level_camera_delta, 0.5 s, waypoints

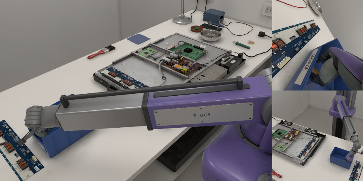R -386 762 711, 23 96 15, -69 5 72, 19, tips 15 21 122, 15 74 123, 6 36 86, -8 31 77, -18 32 69. Camera 1596, -1 59 80, 100 2 0

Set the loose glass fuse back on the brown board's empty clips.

R500331499500500500501t500499501i500501500m500500501r500500500l500500502
